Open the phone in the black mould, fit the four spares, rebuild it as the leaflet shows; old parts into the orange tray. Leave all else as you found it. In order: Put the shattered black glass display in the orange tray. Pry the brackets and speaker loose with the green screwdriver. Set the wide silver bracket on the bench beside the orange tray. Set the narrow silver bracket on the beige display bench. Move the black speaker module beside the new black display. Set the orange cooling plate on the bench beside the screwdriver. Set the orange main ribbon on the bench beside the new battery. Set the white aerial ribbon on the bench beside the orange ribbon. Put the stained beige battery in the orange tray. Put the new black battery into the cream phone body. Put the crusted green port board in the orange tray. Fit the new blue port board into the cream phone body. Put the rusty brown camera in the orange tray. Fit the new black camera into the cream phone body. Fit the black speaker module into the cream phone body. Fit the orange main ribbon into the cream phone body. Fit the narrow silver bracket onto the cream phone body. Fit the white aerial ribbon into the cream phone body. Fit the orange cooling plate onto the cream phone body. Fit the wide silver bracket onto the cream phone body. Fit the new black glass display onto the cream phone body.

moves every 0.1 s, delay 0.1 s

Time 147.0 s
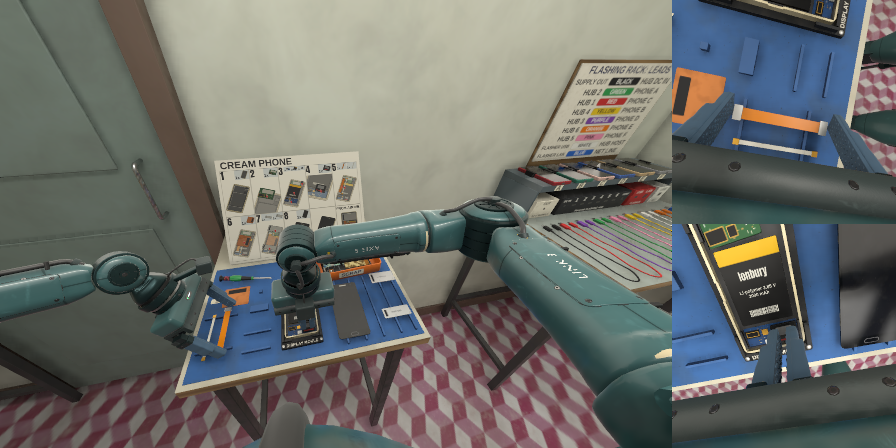C535 R484618318500600501598500520007e559555319 L442615316549587509518500402102e371544255

R501507500
R501508500
R502511500
R503514500
R503516499
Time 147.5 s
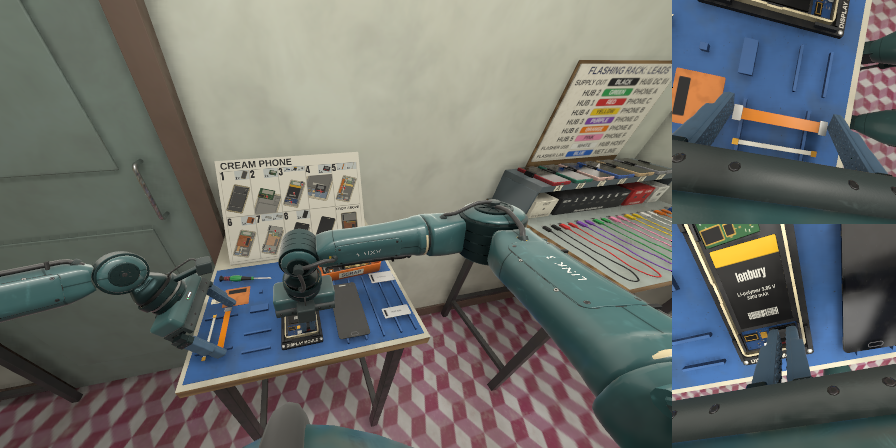C535 R484620318499600501598501520007e559556320 L442615316549587509518500402102e371544255

hold
R503515499
R502511500
R501506500
R500500500
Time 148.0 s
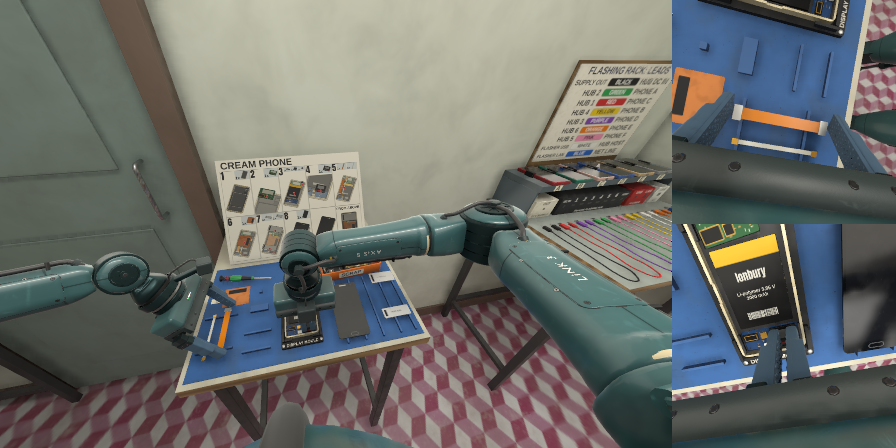C535 R484620318499600501598501520007e559556319 L442615316549587509518500402102e371544255

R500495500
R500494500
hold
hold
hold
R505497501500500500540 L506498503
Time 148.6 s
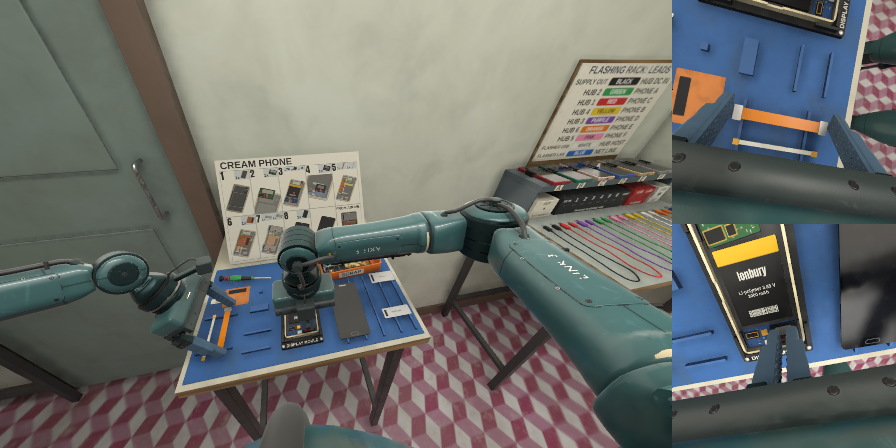C535 R484618318500600500598500520007e559555319 L442615316549587509518500402102e371543255

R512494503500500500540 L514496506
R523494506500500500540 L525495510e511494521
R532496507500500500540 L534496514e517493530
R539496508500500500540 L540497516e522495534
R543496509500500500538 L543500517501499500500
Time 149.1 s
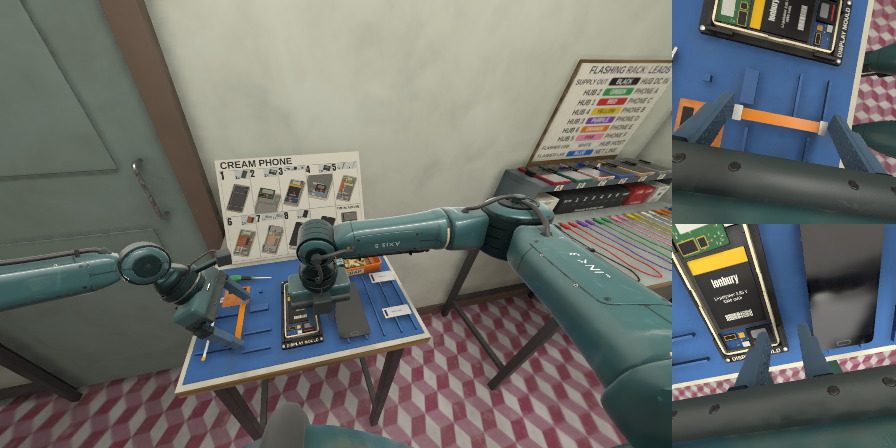C535 R493616320500600501598500520035e568553318 L452613320549587509518500402103e376542263

R544498509e543495487 L541502516
R544499510e540492485 L537503515
R545502509 L529504511500500500500
R544504509 L520503508
R540504508 L510500505
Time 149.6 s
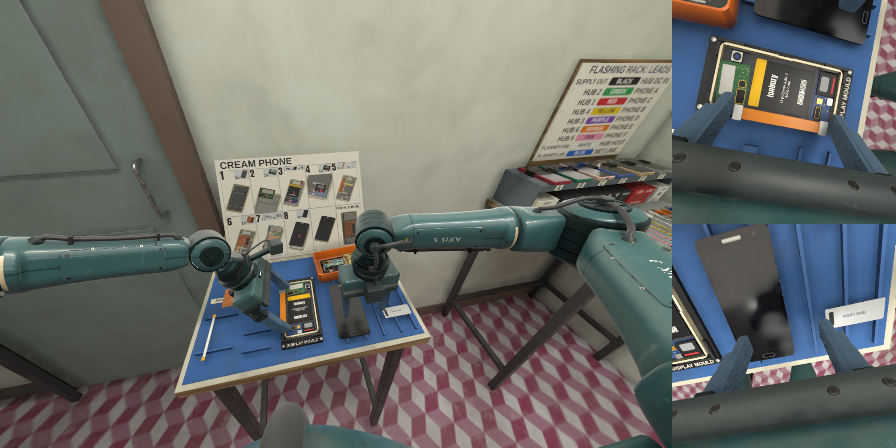C535 R517615325499600501598500520073e591550311 L473614327549587509518500402102e389541280

R535504507
R527503506
R519503504
R510502502
hold
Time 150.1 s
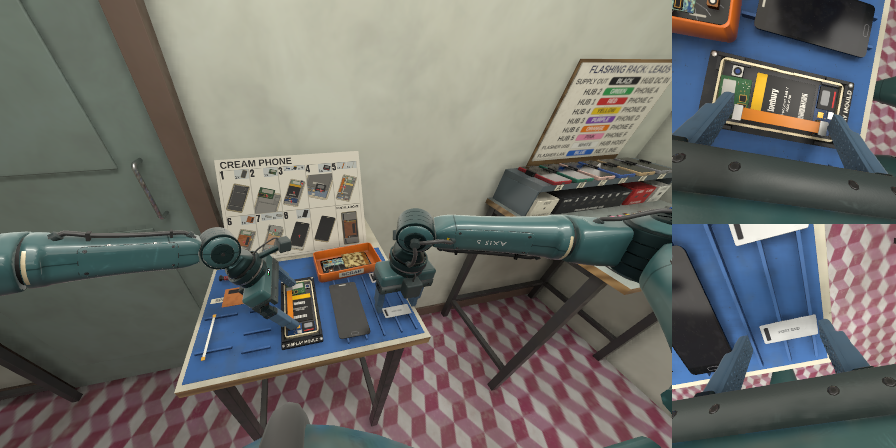C535 R535617328500600500598500520073e604550302 L476614329549587510518501402102e391541281

hold
hold
R499504500 L500505500
R499508499499500500500 L500508500
R500509499 L500507499
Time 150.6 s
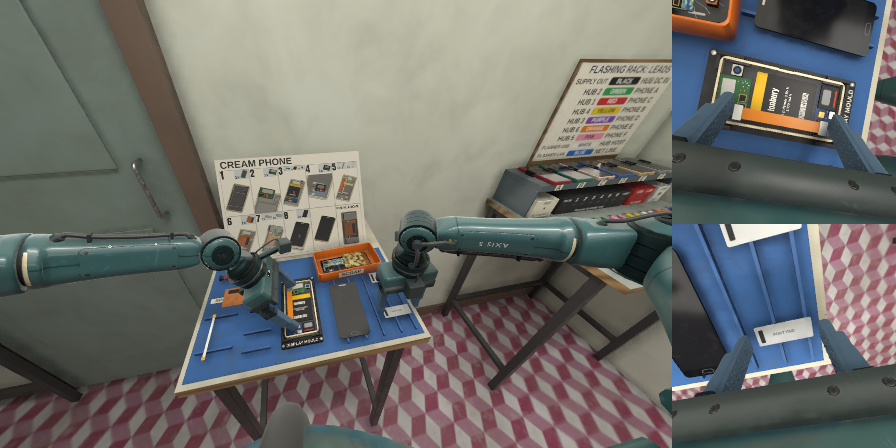C535 R535618328500600500598500520073e605550302 L476615329549587510518501402102e391542282

R500506499 L500505499
R500504499 L500504500
R500504499 L500503501
R500503500 L500502500
hold
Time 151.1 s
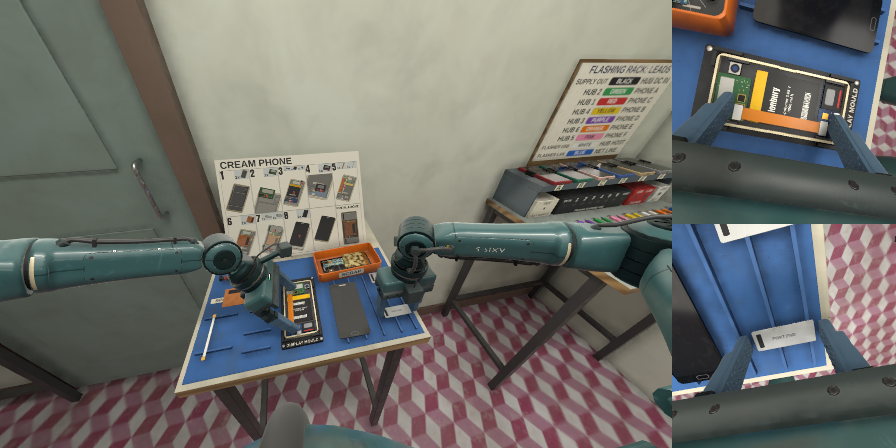C535 R535621328500600500598500520073e604552302 L476617329549586510518501402102e392543282

hold
R500501501500500500491 L500502500500500500507
hold
hold
R500500500
hold
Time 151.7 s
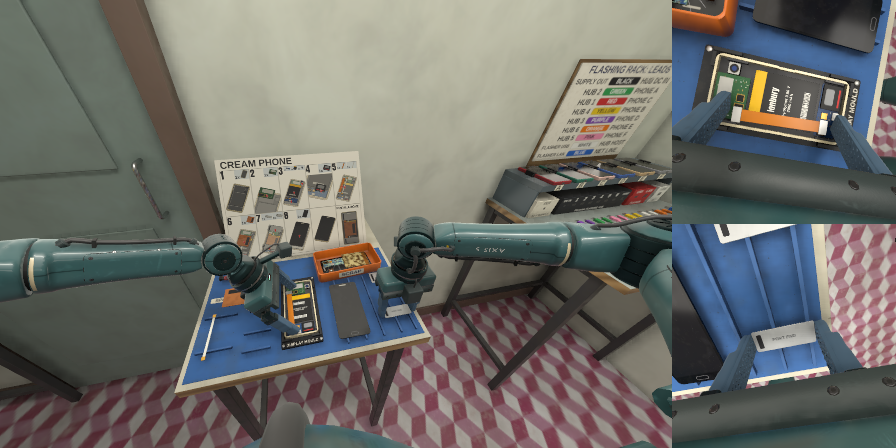C535 R535621328500600500598500520065e604552302 L476617329549586510518501402109e392543282

hold
R500498500 L500501500
R500495500 L500499500
R500492500 L500497500
R500491500 L500495500
R500493500
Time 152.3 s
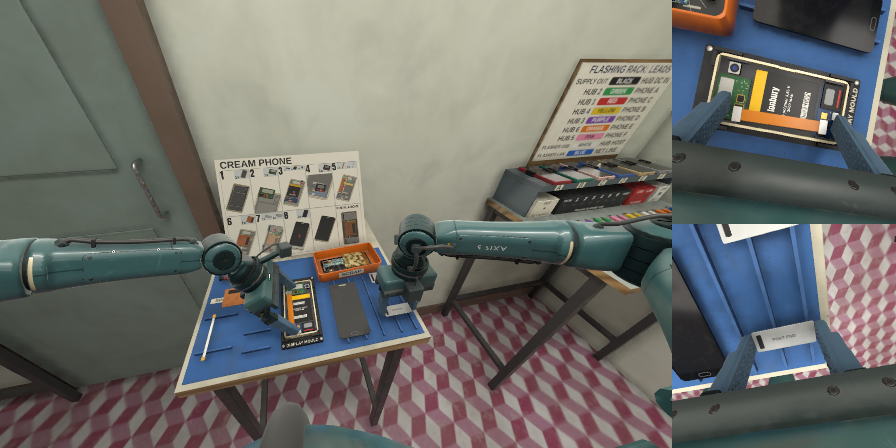C535 R535619328500600500598500520065e605551301 L476617329549586510519501402109e392543282

L500498500
hold
hold
hold
L499500500500498500477
L499500501
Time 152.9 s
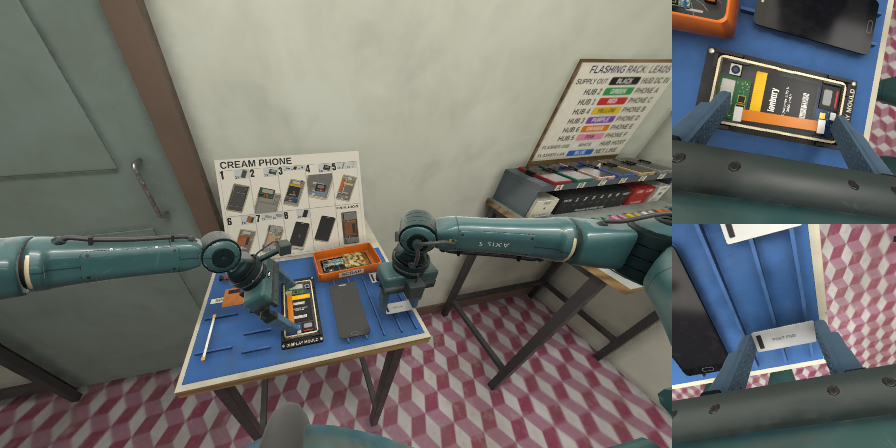C535 R535617328500600500598500520065e605550301 L476616329549586510519501402109e391543281

L499500501500498500500
L500501501500498500500
L500502500500498500500
L501503500
L500503500
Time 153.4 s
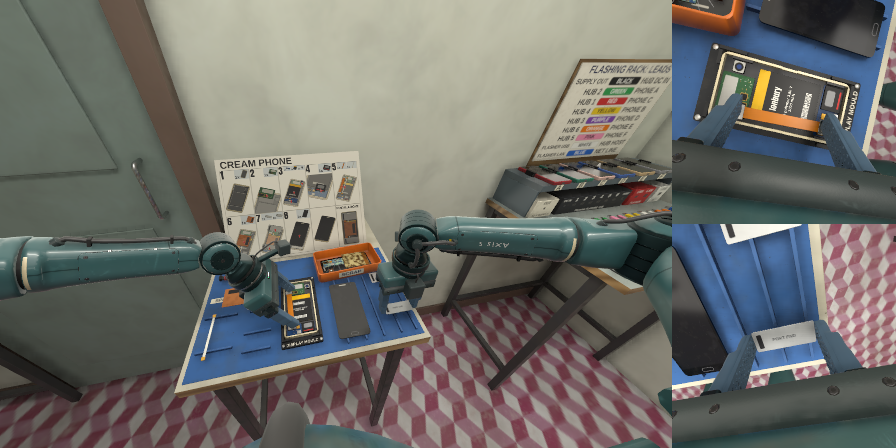C535 R535617328500600500598500520065e605550301 L475616329549586512523501403086e391542281

L500503499
L500502499500502500500
L500502499499504500500
hold
L499503499
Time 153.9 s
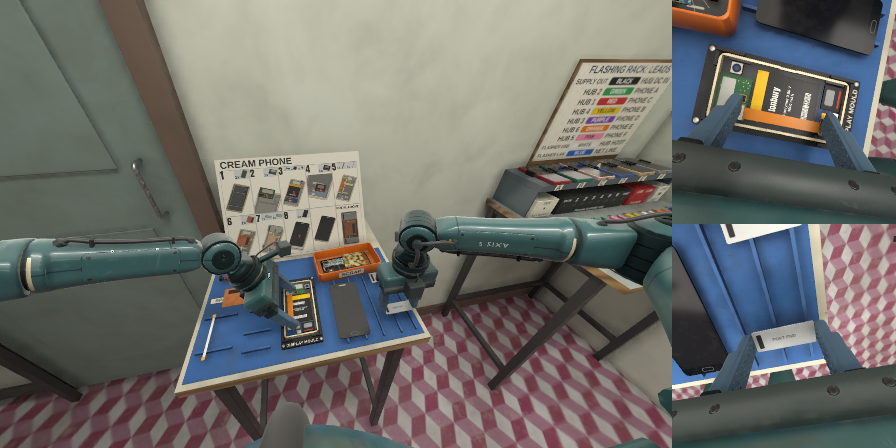C535 R535617328500600500598500520065e605550302 L475617329550586510519500402086e391543282

L499506499e500498500
L498508498500500501500
L498510497
L497512496
hold
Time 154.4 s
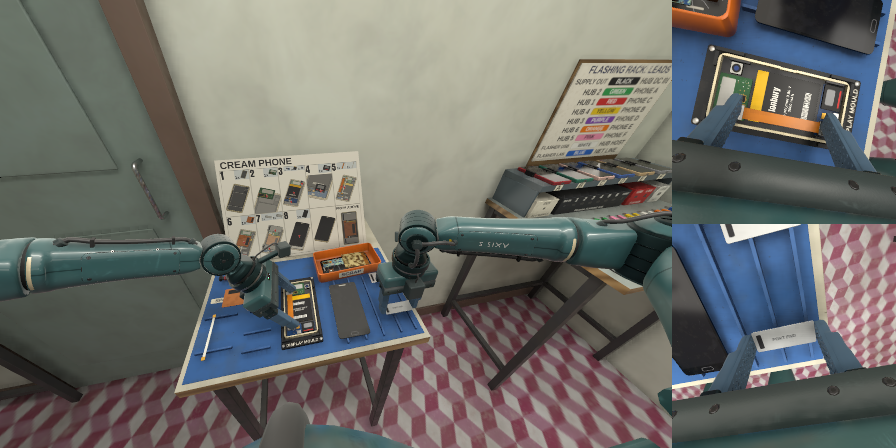C535 R535618328500600500598500520065e605551302 L475617329550586511519501402086e391543282

hold
L498509497
L498505498
L499500499
L500495499
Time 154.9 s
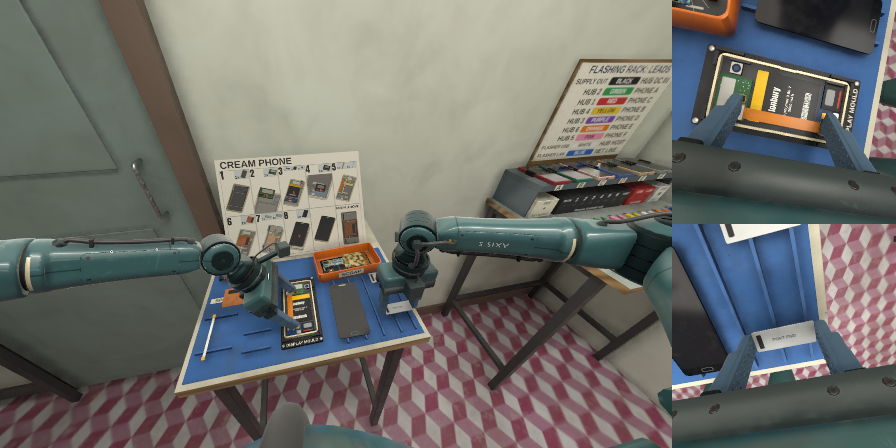C535 R535618328500600500598500520065e605550301 L475617329550586510519501402086e391543281

L500495500
hold
hold
hold
L494497498500500500522
L487494495
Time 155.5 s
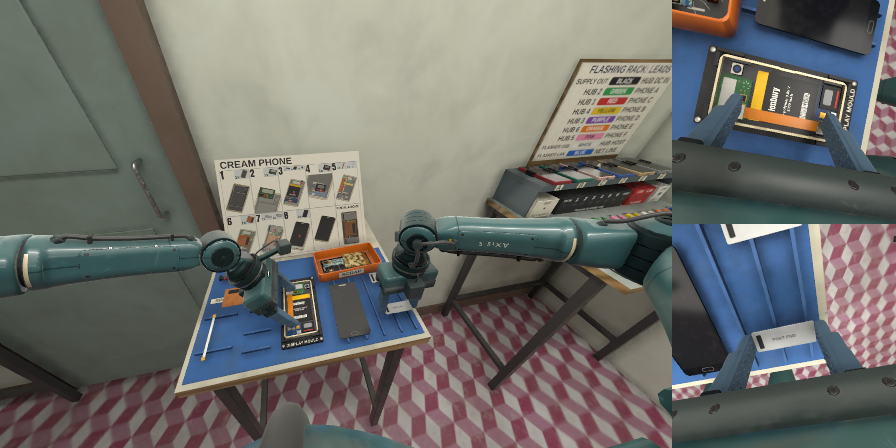C535 R535617328500600500598500520065e605550301 L475615329549587510519500402086e391542281

L477494492
L469495489e478497477
L462496486e475496471
L458497484
L456499483
